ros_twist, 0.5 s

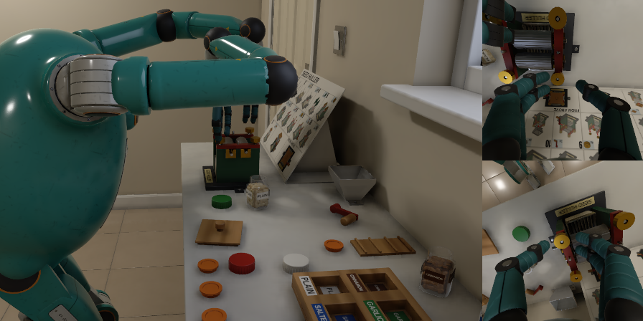R 401 -37 968, 3 2 -100, 59 80 3, 39, tips 0 -29 145, 12 28 146, -12 28 147. L 522 35 989, -4 -1 -100, 37 93 -3, 40, tips 0 29 145, 12 -28 146, -12 -27 146. Base. Camera -103 -1102 1284, 45 84 -32, 89 -46 2

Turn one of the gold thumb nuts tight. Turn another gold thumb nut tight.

right_twist: {linear: {x: 0.000, y: 0.000, z: 0.000}, angular: {x: 0.00, y: 0.00, z: 0.00}}
right_gripper: {position: 0.039}
right_thumb: {thumb_x: 0.000, thumb_y: 0.000, thumb_z: 0.000}
right_index: {index_x: 0.000, index_y: 0.000, index_z: 0.000}
right_middle: {middle_x: 0.000, middle_y: 0.000, middle_z: 0.000}
left_twist: {linear: {x: 0.002, y: -0.020, z: -0.037}, angular: {x: 0.01, y: 0.01, z: 0.26}}
left_gripper: {position: 0.040}
left_thumb: {thumb_x: 0.000, thumb_y: 0.000, thumb_z: 0.000}
left_index: {index_x: 0.000, index_y: 0.000, index_z: 0.000}
left_middle: {middle_x: 0.000, middle_y: 0.000, middle_z: 0.000}
cmd_vel: {linear: {x: 0.000, y: 0.000}, angular: {z: 0.000}}
